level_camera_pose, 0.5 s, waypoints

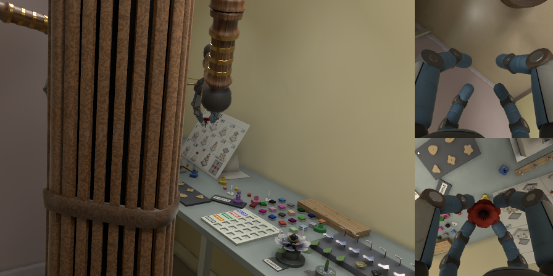R 36 401 1870, 0 100 -1, 60 0 80, 50, tips 0 -35 179, 35 0 178, -1 35 179, -35 0 179. L -535 363 1721, 0 100 0, 56 0 -83, 60, tips 0 40 179, 40 0 179, 0 -40 179, -39 0 179. Base. Camera 709, 3 25 97, 99 -10 0
R509600718500600499560500580050t500500500i500500500m500500500r500500500 L366591680500600500556500417060t500500500i500500500m500500500r500500500 B500500500

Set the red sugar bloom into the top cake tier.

R483592734500600500562500578035t500505498i495500498m500493498r506500498 L366591680500600500556500417061m500499500r499500500
